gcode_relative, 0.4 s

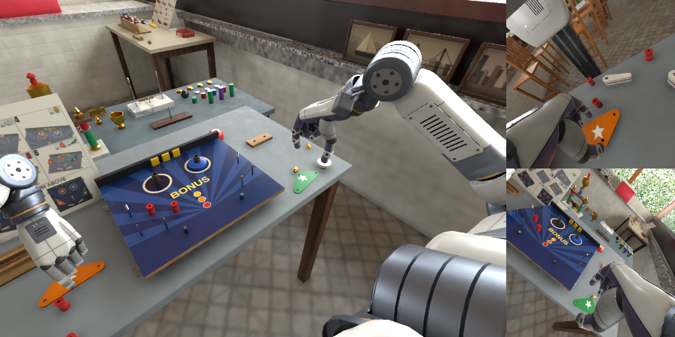R 383 -441 1007, 0 0 -100, 100 10 0, 38, tips 15 11 125, 15 83 126, 6 43 74, -10 40 66, -22 39 60. L 567 89 830, 2 6 -100, 98 19 3, 33, tips 15 -13 124, 15 -80 125, 7 -44 74, -10 -40 66, -21 -39 59. Base. Head -39 40. Camera 116 -54 1336, 59 -49 -65, -64 -77 0

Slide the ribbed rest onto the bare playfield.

T1 G91 G1 X0.0 Y0.0 Z0.0 A0.0 B0.0 C0.0 S37.6
T2 G91 G1 X9.8 Y22.5 Z40.1 A1.3 B1.9 C9.6 S33.8
